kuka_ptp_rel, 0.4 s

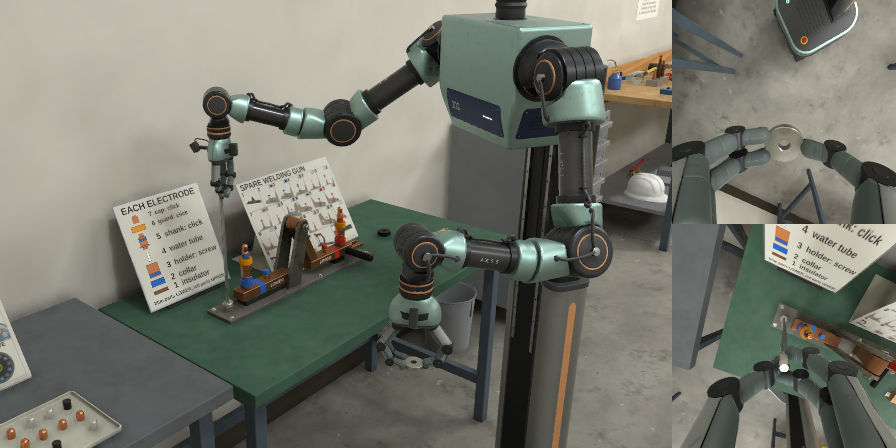R joints 44 20 61 15 -107 115, 608 -409 357, 0 0 -100, -57 -82 0, 0, tips 0 -7 144, 12 9 146, -12 -3 142. L joints -1 21 105 21 -103 -25, 412 333 236, 0 0 -100, -86 51 0, 28, tips 0 25 130, 12 -21 131, -12 -20 131. Torso joints 935. Base. Camera 907 1331 940, -31 -88 -36, -94 33 -1

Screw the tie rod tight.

R: PTP_REL {A1 0.48, A2 -0.42, A3 -0.64, A4 -0.36, A5 0.24, A6 44.61}
L: PTP_REL {A1 -0.13, A2 0.09, A3 0.17, A4 0.09, A5 0.01, A6 0.08}
L: GRIP(13.4)
